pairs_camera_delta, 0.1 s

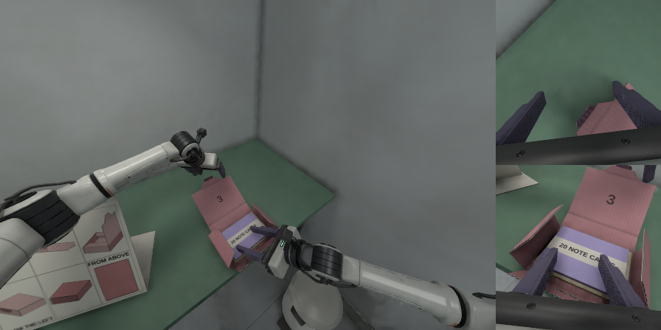R -1 249 558, -69 12 71, 56 -53 63, 70. L -165 37 705, 5 36 93, 99 7 -8, 114. Base. Head 0 40. Camera 583, 0 -77 -64

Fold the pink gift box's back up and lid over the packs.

R: position x=+3 y=+8 z=+5 rotation rx=-1.0 ry=+1.0 rz=-0.8 | L: position x=+11 y=-7 z=-23 rotation rx=-0.2 ry=+0.5 rz=+0.2 grip=+1 | base forward=+0 left=+0 turn_left=+0.0
